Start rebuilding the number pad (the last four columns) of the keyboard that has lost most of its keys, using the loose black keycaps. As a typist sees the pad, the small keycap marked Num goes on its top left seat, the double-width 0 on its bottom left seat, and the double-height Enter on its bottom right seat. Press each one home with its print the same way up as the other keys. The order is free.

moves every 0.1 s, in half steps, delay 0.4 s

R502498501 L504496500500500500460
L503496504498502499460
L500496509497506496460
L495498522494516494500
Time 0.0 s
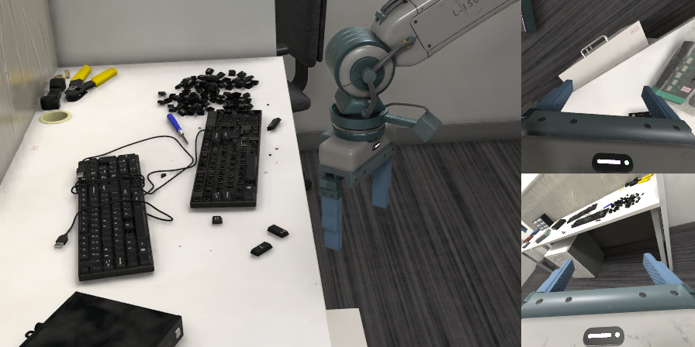C527 R651643777416530455468539586110e766616742 L532643490500600500442500418110e610544506

L489500537491528491500
L482502554487542486460
L474502573480556482464
L464502587475566479500
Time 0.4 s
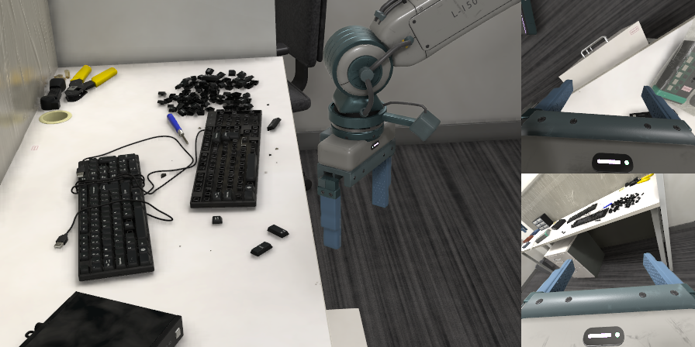C527 R651643777416530455468539586110e765616742 L532643491502600499440500420091e611548506

L458500595469574481500
L453498600466576484500
L451496599464578487500
R504498500 L451496599462578491500
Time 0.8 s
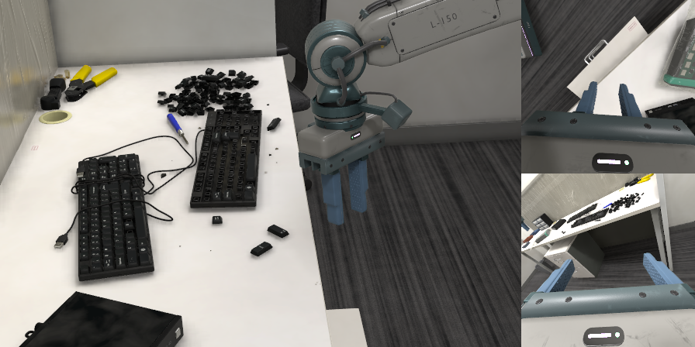C527 R651643776416530455468539586110e765616742 L528644501509599489421500439034e610565511

L449496598460578494500
L447496598460578499500
L445498602460578503500
L442498603460578506500
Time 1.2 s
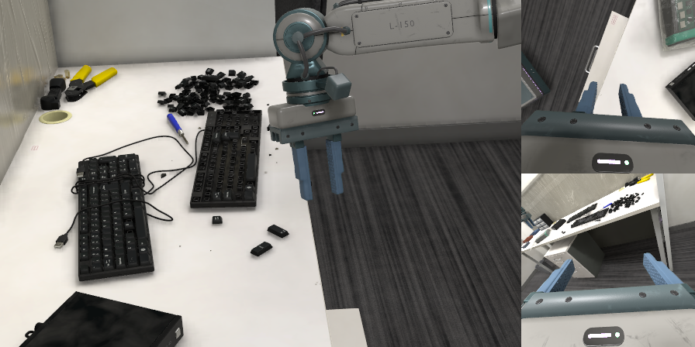C527 R651643777416530455468539586110e765616742 L520645517508594467403500478034e606582524

L441498605462578511500
L443496601466576513500
L449496595469570515500
L455496583474560515500
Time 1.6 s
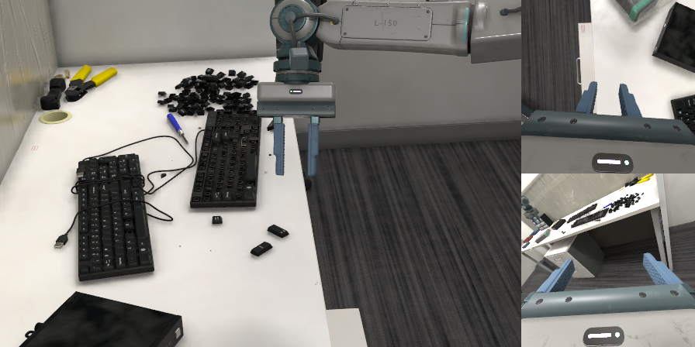C527 R651643777416530455468539586110e766616742 L512645531492586450401500515034e604592534

L466496563481544515500
L477496542487530511500
L488496523
hold
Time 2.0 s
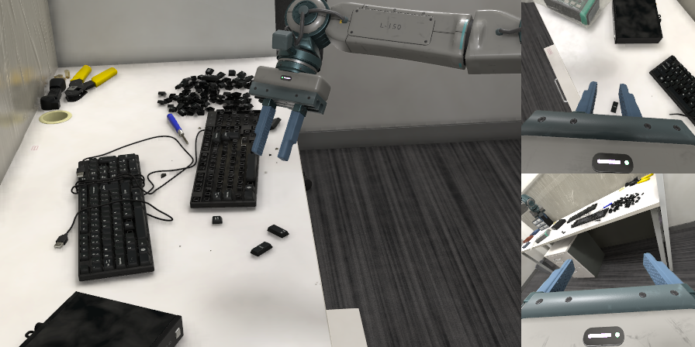C527 R651643777416530455468539586110e766616742 L502645549461573444418500557034e608605546

L501498503
L503498499500502500500
L503498499
hold
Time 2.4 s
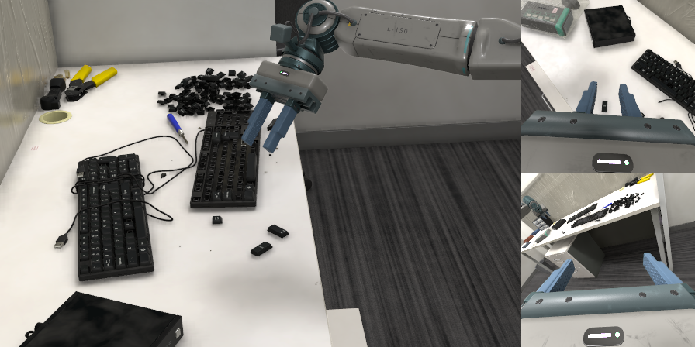C527 R651643777416530455468539586110e766616742 L499645554451568445426500567034e610607548

hold
L503500499
R503496499e501504503 L503504499e498508504
Re503510504 L503510499e498514504
Re505514507 L503518499e498522504
Re509518509 L503524499e498528504
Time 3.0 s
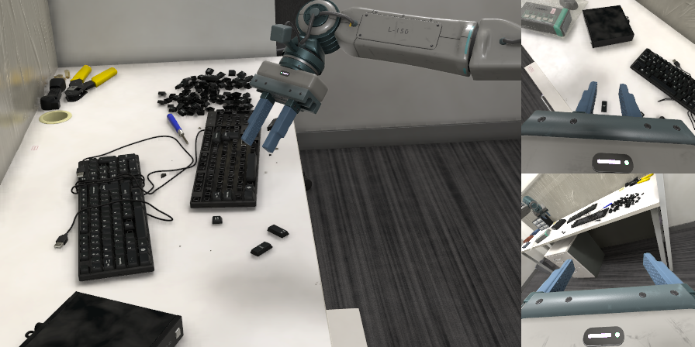C527 R651643777416530455468539586110e766616742 L499645554450568446426500568034e610607548

Re509522512 L501530498e498534504
Re510526515 L500536500e498540504
Re512530516 L500540500e498546504
Re513532518 L502546501e498552504
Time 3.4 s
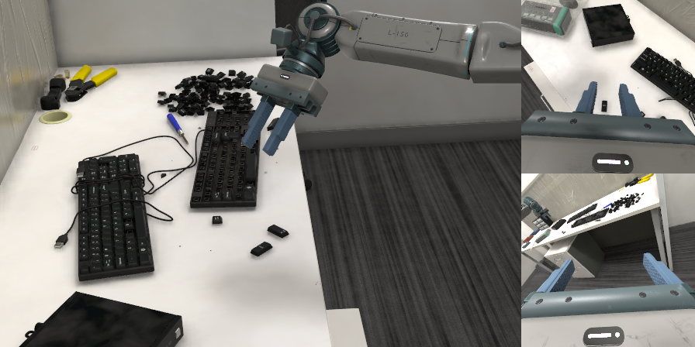C527 R651643777416530455468539586110e767618743 L499647554450568446426500568034e610610548

Re514534521 L503550499e499554502
Re514534521 L503552499e499556502
Re513534523 L503554499e499558502
Re513534523 L503556499e498558504
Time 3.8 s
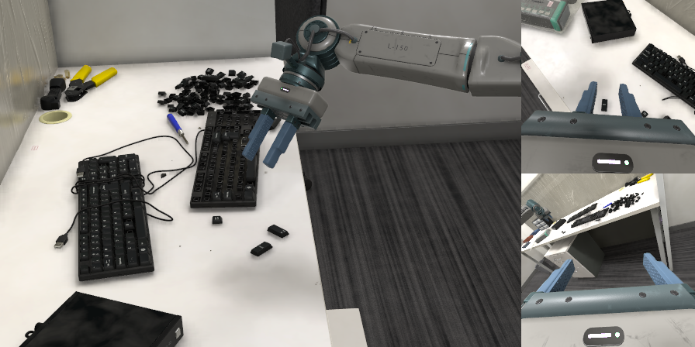C527 R651643777416530455468539586110e769622745 L499654554450568446426500568034e610617548

Re513532523 L503558499e498558504
Re511532522 L501556498e500558504
Re510530524 L501554498e498556504
Re510530524 L501550498e499556502
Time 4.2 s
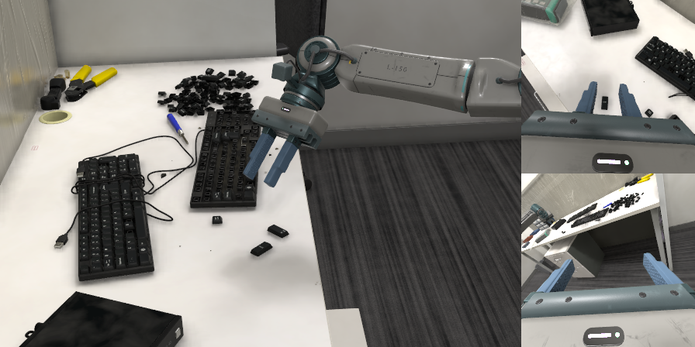C527 R651643777416530455468539586110e772627749 L499662554450568446426500568034e610626548

Re508530523 L503546499e497554501
Re507528520 L503542499e497550501
Re507524517 L502538501e499544502
Re504520514 L500532500e498536504
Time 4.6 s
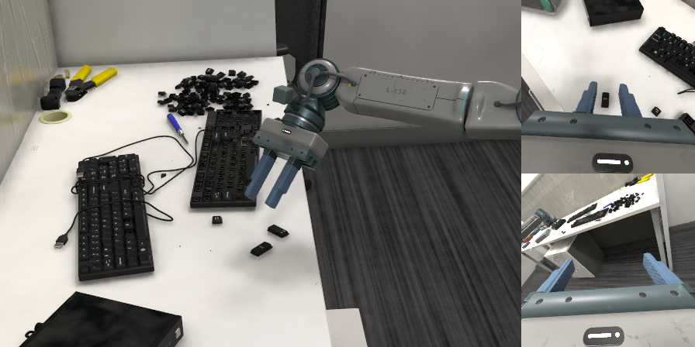C527 R651643777416530455468539586110e774632753 L499672554450568446426500568034e610635548

R501500498e501516510 L500526500e498528504
Re501514507 L501518498e498522504
L503512499
L503504499
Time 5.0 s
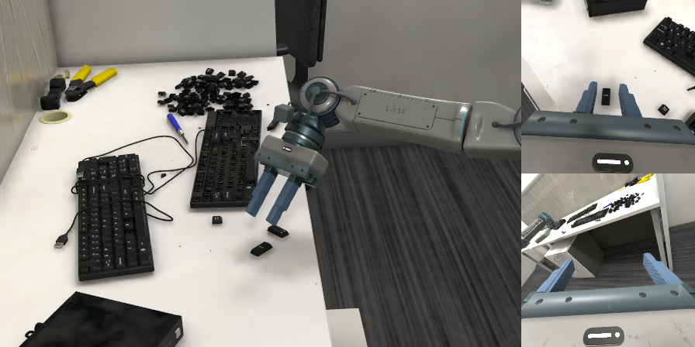C527 R651643777416530455468539586110e776635756 L499679554450568446426500568034e610642548

R503498499
hold
hold
L501504498
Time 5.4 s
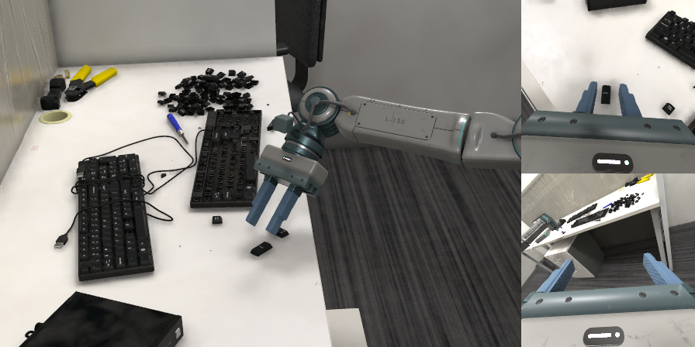C527 R651643777416530455468539586110e776637757 L499682554450568446426500568034e610645548

L499512497
L497522494
L494530490
L497532489
L498530492
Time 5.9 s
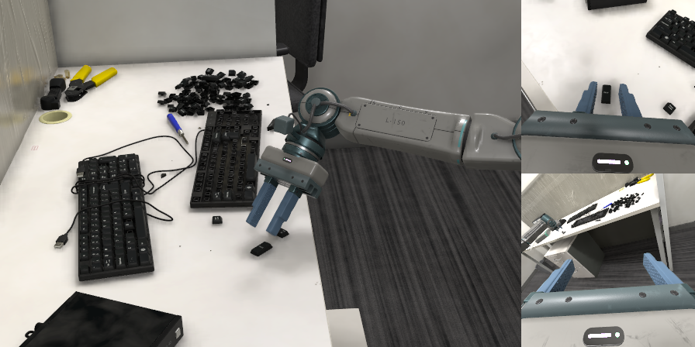C527 R651643777416530455468539586110e776637757 L499683554450568446426500568034e610645548

L500522496
L501516498
hold
hold
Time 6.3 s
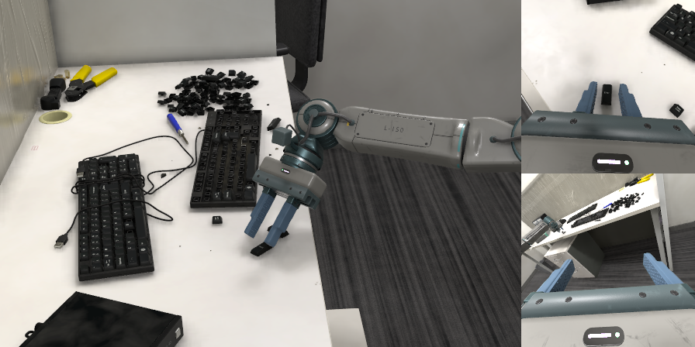C527 R651643777416530455468539586110e776637757 L498688553450568446426500568034e610646550

hold
L501498498502500501479
hold
hold
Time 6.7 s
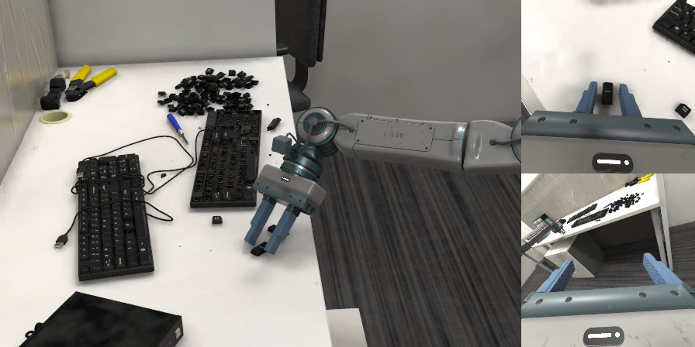C527 R651643777416530455468539586110e776637757 L498690553450568446426500568034e610647551

L502498501500500500500
hold
hold
hold
L501498498500500500496
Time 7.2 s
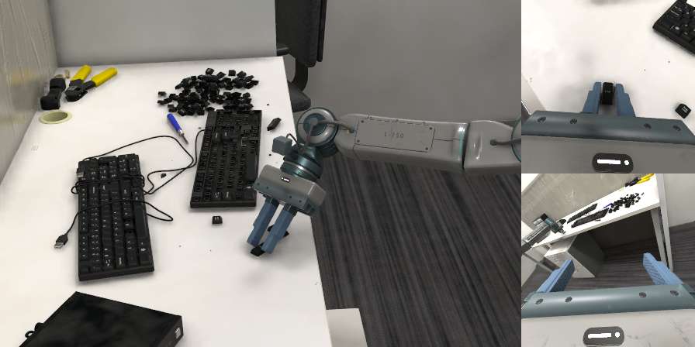C527 R651643777416530455468539586110e776637757 L498690553450568446426499568017e610647550

hold
hold
hold
hold
L502496496
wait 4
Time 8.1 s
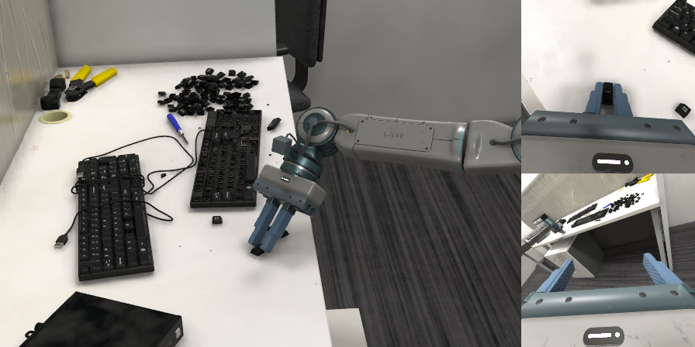C527 R651643777416530455468539586110e776637757 L498690553450568446426500568016e610647550

L502486505
L500472516500502500500
L499458543500508500500
L498450574500514500500
L496450609500520500500
L494452633500524500500
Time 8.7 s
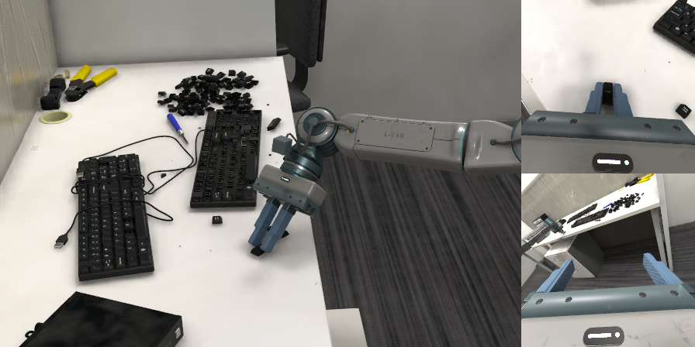C527 R651643777416530455468539586110e776637757 L498690553450568446426500568016e610646550

L492458648500526500500
L493466655500528500500
L494472658500528500500
L494476658500530500500
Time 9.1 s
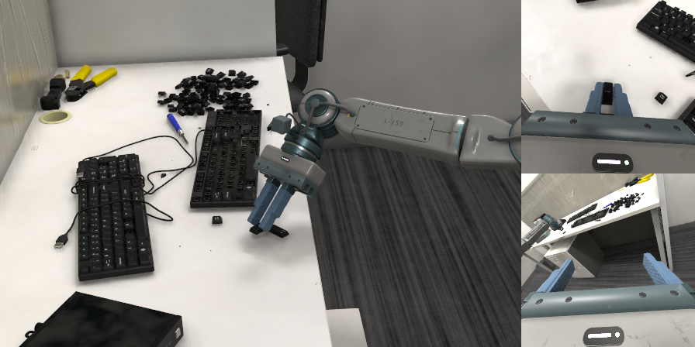C527 R651643777416530455468539586110e776637757 L498683565446568450432500573016e609649556

L493480660502530501500
L493482660502530501500
L492486662502528501500
L493488660500528500500
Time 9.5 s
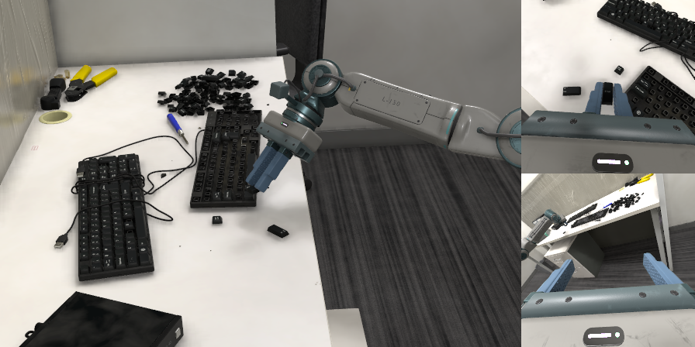C527 R651643777416530455468539586110e776637757 L497678586440568457442500581016e609652568

L492490662499530502500
L495494661499530502500
L495496661502530501500
L495498661502530501500
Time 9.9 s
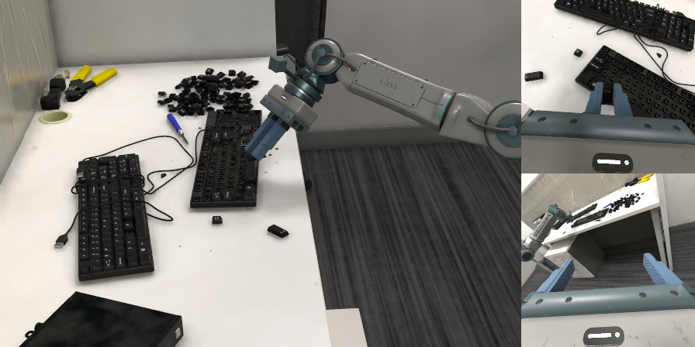C527 R651643777416530455468539586110e776637757 L495675615434568469457500591016e609655590

L495500661502530501500
L495506661500530500500
L495512661500530500500
L497516657500528500500
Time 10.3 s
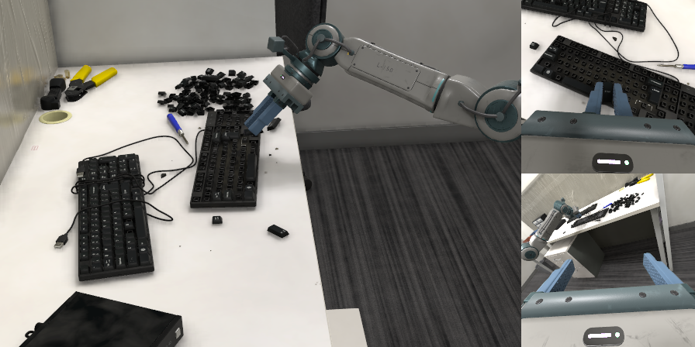C527 R651643777416530455468539586110e776637757 L494674641429568480472500596016e609654608

L497524644500526500500
L498528626502524501500
L499532590502518501500
L499532556503512499500
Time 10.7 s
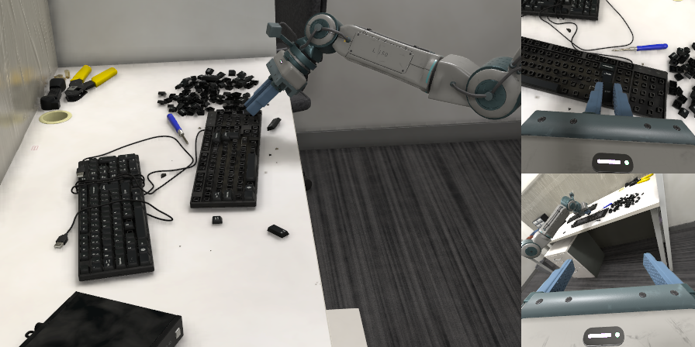C527 R651643777416530455468539586110e776637757 L493676664427568490486500599016e609650620

L502522526
hold
L502502501
L501498498500500500500
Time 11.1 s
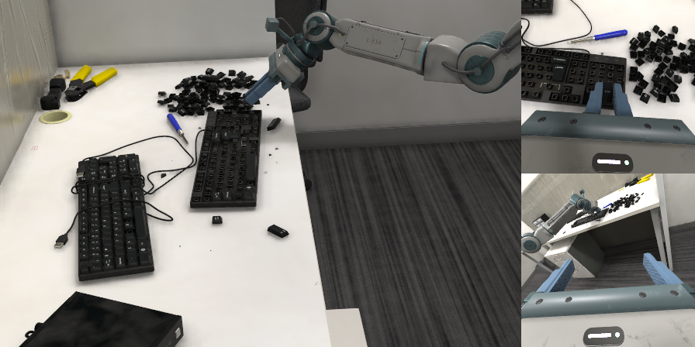C527 R651643777416530455468539586110e776637757 L492681686426567500500500600016e607642634

hold
hold
L499500497
L499504497
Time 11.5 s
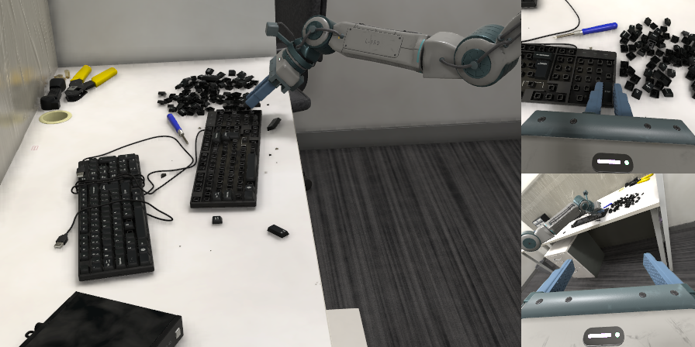C527 R651643777416530455468539586110e776637757 L493683689427568502502500600016e607641635

L496508498
L496512498
L498512499
L499512497
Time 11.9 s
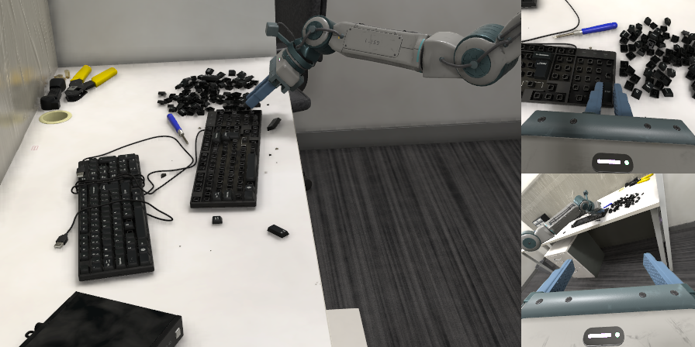C527 R651643777416530455468539586110e776637757 L493684689426568502502500600016e606641635

L502510496
L502506496
hold
hold
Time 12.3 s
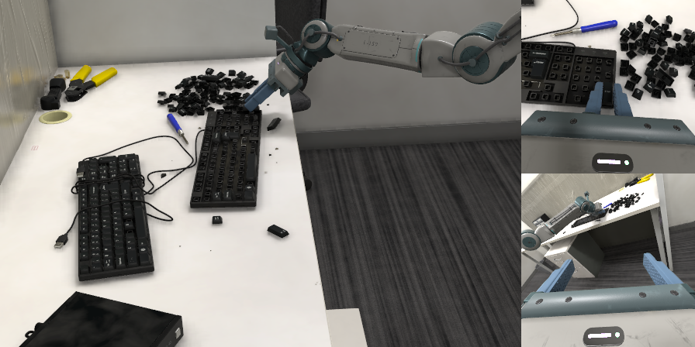C527 R651643777416530455468539586110e776637757 L492686689426568502502500600016e606640635

hold
L502498496
L502494496
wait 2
L502496496
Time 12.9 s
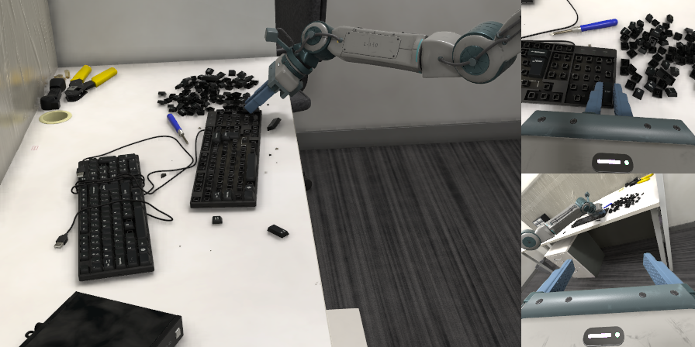C527 R651643777416530455468539586110e776637757 L492686689426567502502500600016e606640635

L502500496
L502504496
L499506497
hold
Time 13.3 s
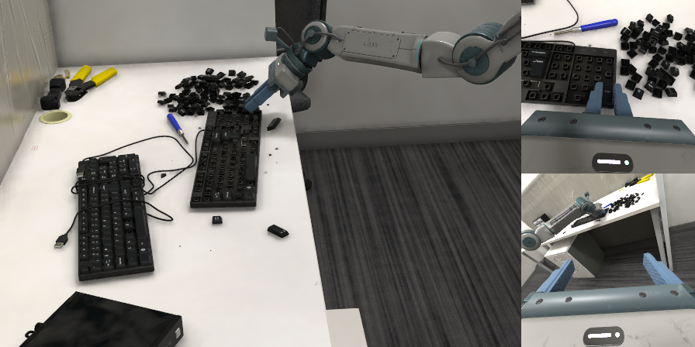C527 R651643777416530455468539586110e776637757 L492686689426568502502500600016e606640635

hold
hold
L502496496500500500510
hold
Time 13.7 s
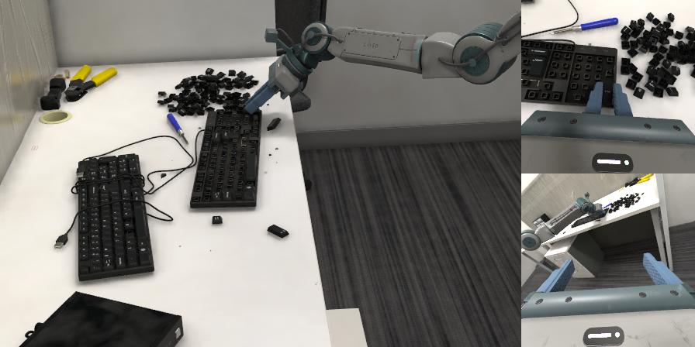C527 R651643777416530455468539586110e776637757 L492687689426568502502500600016e606640635

hold
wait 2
L501492498
L501486498
L499482497
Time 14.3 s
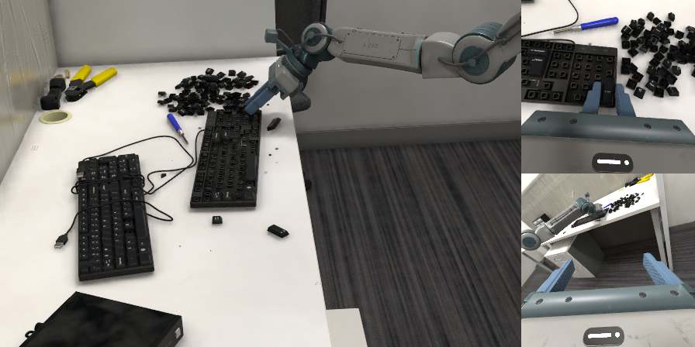C527 R651643777416530455468539586110e776637757 L492687689427568502502500600026e606640635

L499482497
hold
L499492497
hold
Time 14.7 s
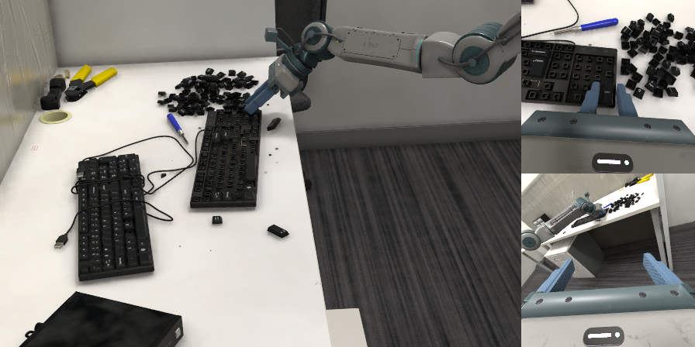C527 R651643777416530455468539586110e776637757 L492686689426568502502500600026e606640635

L499496497500500500474
hold
hold
hold
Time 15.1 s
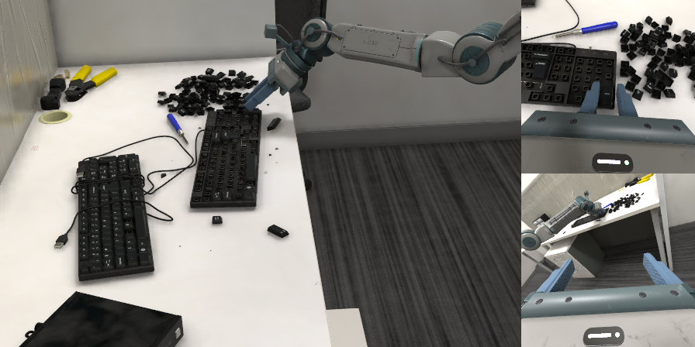C527 R651643777416530455468539586110e776637757 L492684689427568502502500600026e606640635

hold
hold
L501498498
L501504498
L501510498
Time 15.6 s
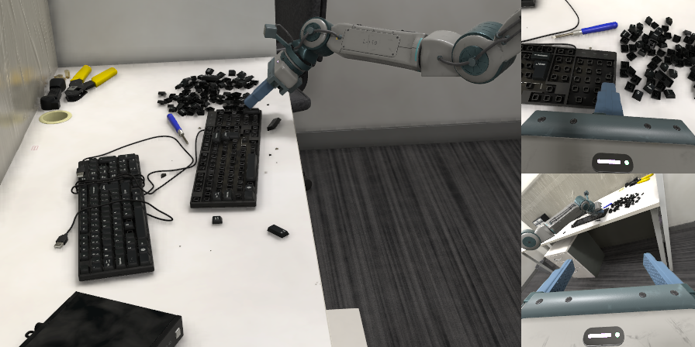C527 R651643777416530455468539586110e776637757 L492684689427568502502500600000e606640635

L502516496
L502518496501500498500
L503518495499500497500
L503522495
L503524495498500495500
hold
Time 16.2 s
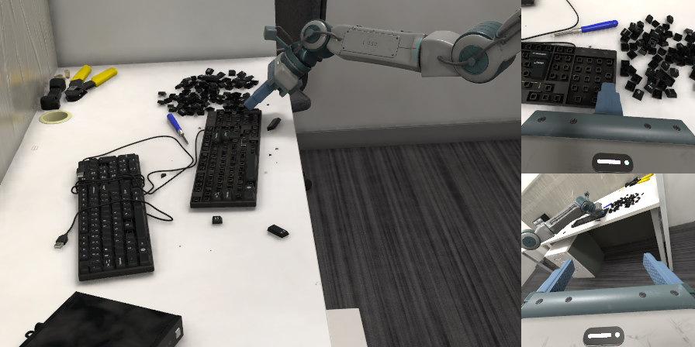C527 R651643777416530455468539586110e776637757 L492686689426568502502500600000e605639635

hold
hold
L501504494499500497500
L500488496500500500500
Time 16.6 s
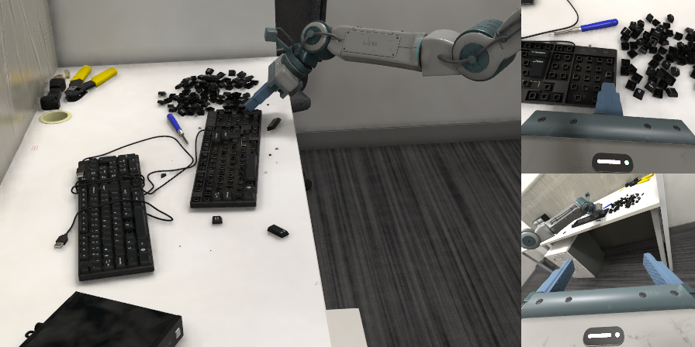C527 R652643777416530455468539586110e776637757 L492686689427568502502500600000e605638636

L501476489502498501500
L501462478502496501500
L507450445502490501500
L514448407500484500540
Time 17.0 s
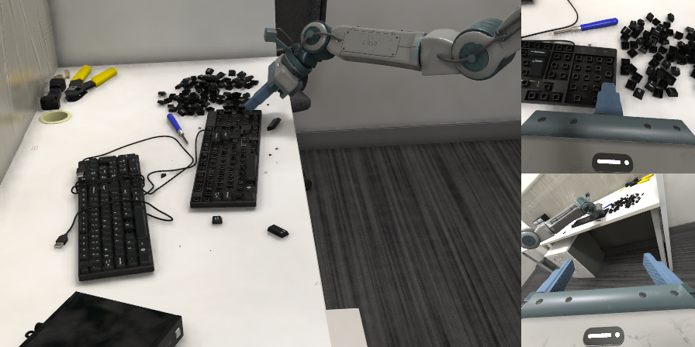C527 R652643777416530455468539586110e776637757 L492686689427568502502500600000e605639636

L516456370500476500540
L518466346500472500540
L519476331500468500540
L519482326500468500540
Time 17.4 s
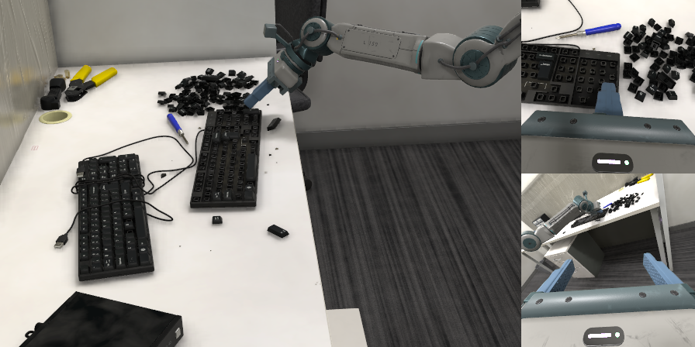C527 R651643777416530455468539586110e776637757 L492681684426568500499500600000e607644631

L520488324500468500530
L521492323500468500500
L523496324498466499500
L523498324498466499500
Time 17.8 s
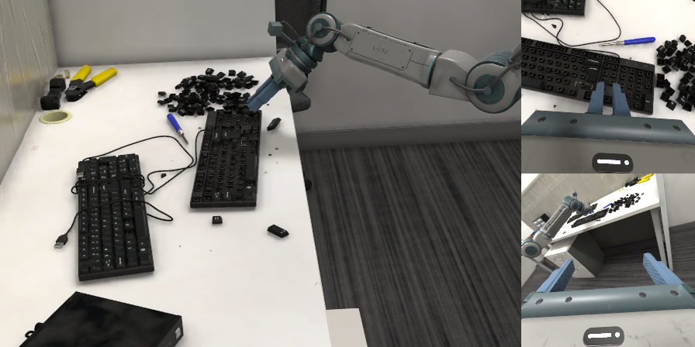C527 R651643777416530455468539586110e776637757 L495676661427568489484499599034e611653616

L522502325500466500500
L522504325500468500500
L522508325500468500500
L525510325500468500500
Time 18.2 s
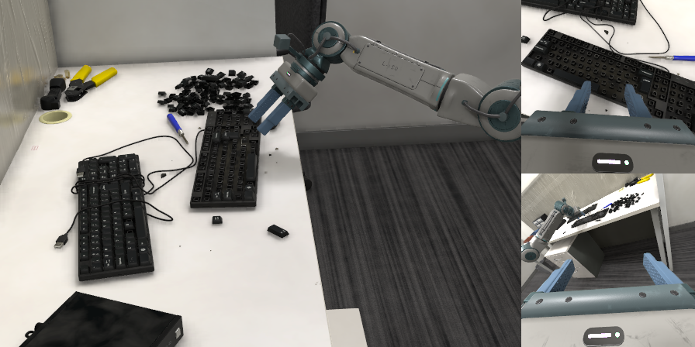C527 R651643777416530455468539586110e776637757 L498675633431568476467499594053e612657598

L524514326500468500500
L524518329500468500500
L523524340500470500500
L521528357500472500500
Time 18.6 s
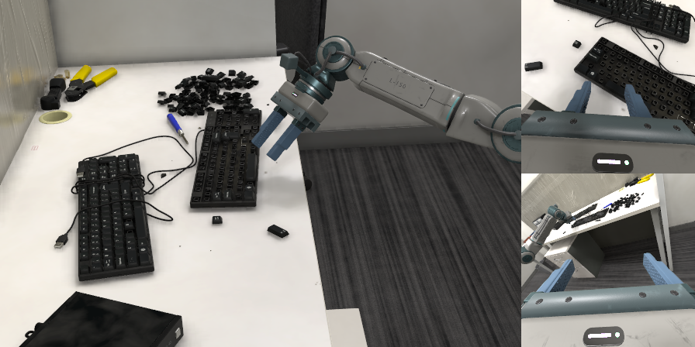C527 R651643777416530455468539586110e776637757 L501676609435568466453499588053e612657582

L515530392500480500500
L510528426501486498500
L508520461
hold
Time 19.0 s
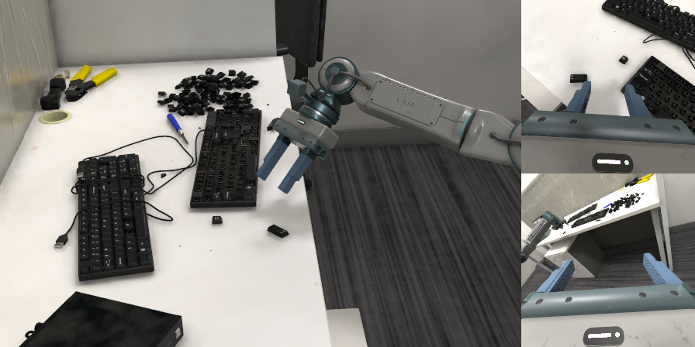C527 R651643777416530455468539586110e776637757 L505680579443568454437499578053e614652557

L503502495
hold
hold
L499506497
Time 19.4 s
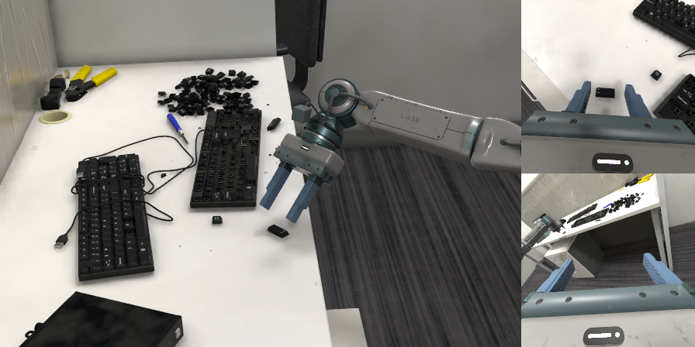C527 R651643777416530455468539586110e776637757 L506684568447569450431499573053e615650551

L496514495
L495524493
L494528494
L496524495
L499518497
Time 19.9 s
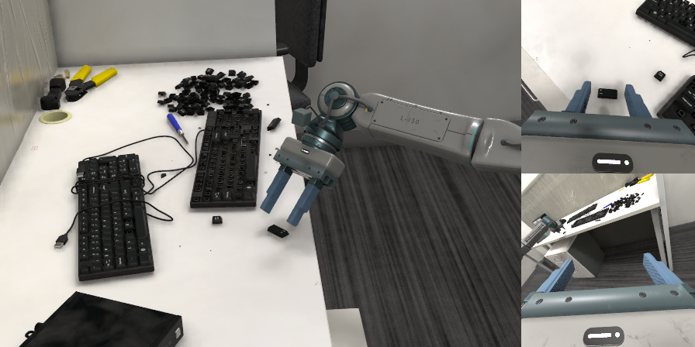C527 R651643777416530455468539586110e776637757 L506685567447569450431500572053e615650551

hold
L501504498
hold
L501500498500498500479
